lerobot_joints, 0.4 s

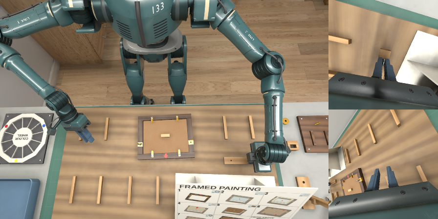R joints 94 70 -121 117 -123 32 79, 471 -257 105, 52 31 -80, -13 -89 -43, 20. L joints 61 47 -65 55 72 -81 -84, 547 436 39, 0 0 -100, 100 1 0, 8. Torso joints 428. Base. Camera 642 111 923, -35 -5 -94, -1 100 -5
{"right_j1.pos": 94.4, "right_j2.pos": 70.0, "right_j3.pos": -121.2, "right_j4.pos": 117.4, "right_j5.pos": -123.4, "right_j6.pos": 31.7, "right_j7.pos": 79.2, "right_grip.pos": 18, "left_j1.pos": 60.9, "left_j2.pos": 47.2, "left_j3.pos": -65.4, "left_j4.pos": 55.4, "left_j5.pos": 72.5, "left_j6.pos": -80.9, "left_j7.pos": -84.1, "left_grip.pos": 7, "t1.pos": 427.9, "forward.pos": 0.0, "left.pos": 0.0, "turn_left.pos": 0.0}

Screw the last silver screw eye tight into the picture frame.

{"right_j1.pos": 94.4, "right_j2.pos": 70.0, "right_j3.pos": -121.2, "right_j4.pos": 117.4, "right_j5.pos": -123.4, "right_j6.pos": 31.7, "right_j7.pos": 79.2, "right_grip.pos": 18, "left_j1.pos": 61.1, "left_j2.pos": 47.6, "left_j3.pos": -65.3, "left_j4.pos": 56.2, "left_j5.pos": 72.5, "left_j6.pos": -81.4, "left_j7.pos": -83.7, "left_grip.pos": 0, "t1.pos": 428.0, "forward.pos": -0.1, "left.pos": 0.1, "turn_left.pos": 0.0}
